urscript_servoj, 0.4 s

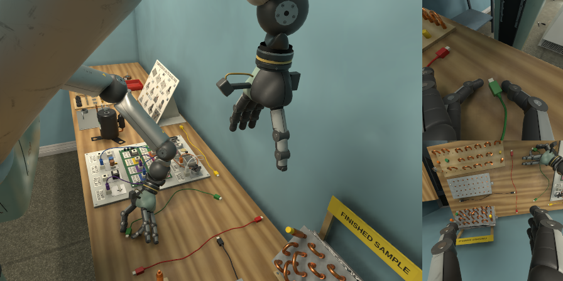R joints 141 20 -127 94 -72 46 65, 541 -147 522, 0 0 -100, 0 100 0, 126, tips 0 -75 145, 23 74 147, 0 74 147, -23 74 147. L joints 56 39 -107 79 -60 31 68, 284 162 18, -60 -48 -63, -58 81 -7, 32, tips 0 26 144, 23 -100 132, 0 -24 147, -23 -101 130. Torso joints 927. Base. Camera 262 -539 807, 34 78 -53, 93 -38 5
servoj([2.4586, 0.3499, -2.2197, 1.6381, -1.2526, 0.7958, 1.1414]) # right
rq_move(0) # right
set_thumb([0.000, -0.075, 0.145]) # right
set_index([0.023, 0.074, 0.147]) # right
set_middle([0.000, 0.074, 0.147]) # right
set_ring([-0.023, 0.074, 0.147]) # right
servoj([0.9768, 0.6754, -1.8683, 1.3710, -1.0393, 0.5347, 1.1940]) # left
rq_move(190) # left
set_thumb([0.000, 0.026, 0.144]) # left
set_index([0.023, -0.100, 0.132]) # left
set_middle([0.000, -0.024, 0.147]) # left
set_ring([-0.023, -0.101, 0.130]) # left
set_torso([0.927])
set_base([0.000, 0.000, 0.0000])

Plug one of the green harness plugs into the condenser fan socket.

servoj([0.9794, 0.6778, -1.8669, 1.3765, -1.0429, 0.5334, 1.1981]) # left
set_thumb([0.000, 0.026, 0.145]) # left
set_index([0.023, -0.102, 0.130]) # left
set_ring([-0.023, -0.103, 0.129]) # left
